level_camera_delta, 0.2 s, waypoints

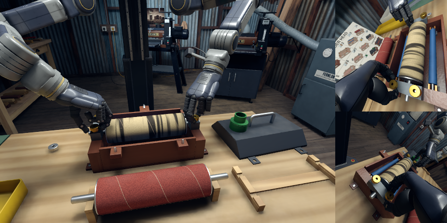R -210 279 418, 0 100 1, 87 0 49, 27, tips 15 26 124, 24 68 125, 6 68 125, -10 41 63, -21 39 57. L 87 277 474, 1 100 0, 62 0 79, 27, tips 15 -26 124, 23 -67 125, 6 -68 125, -10 -42 59, -21 -41 53. Base. Camera 397, 0 48 88, 100 0 0

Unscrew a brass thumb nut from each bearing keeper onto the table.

R499501500500518500501t500500500i500500500m500500500r500500502l500500502 L499500500501519501501t500500500i500500500r500500502l500501502 B500500500
